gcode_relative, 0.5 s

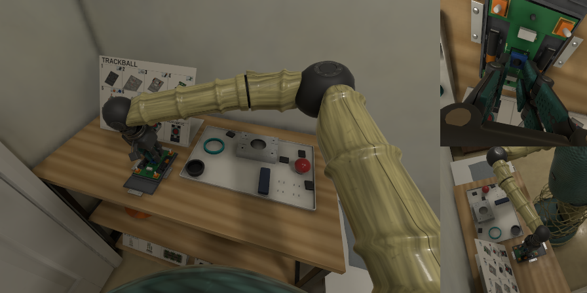R 538 391 849, 30 0 -95, 0 100 0, 21. Base. Camera 128 23 1376, 68 20 -70, 29 -96 0

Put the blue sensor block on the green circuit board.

G91 G1 X0.1 Y-0.1 Z-16.4 A0.1 B-0.5 C0.0 S13.0
